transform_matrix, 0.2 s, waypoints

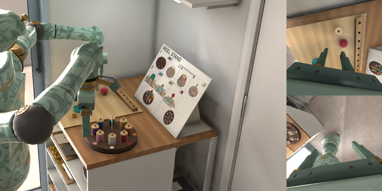R 375 -167 366, 0 0 -100, 0 -100 0, 110. L 363 660 119, 0 -1 -100, 100 3 0, 40. Base. Camera 454 -1327 1086, 6 88 -47, 100 -5 5
right matrix: 1.000 0.000 0.001 0.375 0.000 -1.000 0.001 -0.167 0.001 -0.001 -1.000 0.366; gripper: 0.110
left matrix: -0.026 1.000 0.005 0.363 1.000 0.026 -0.007 0.660 -0.007 0.004 -1.000 0.119; gripper: 0.040
base: 0.000 0.000 0.000

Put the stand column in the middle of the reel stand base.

right matrix: 1.000 0.000 -0.001 0.375 0.000 -1.000 0.000 -0.167 -0.001 0.000 -1.000 0.366
left matrix: -0.042 0.999 0.008 0.362 0.999 0.042 0.003 0.704 0.003 0.008 -1.000 0.111
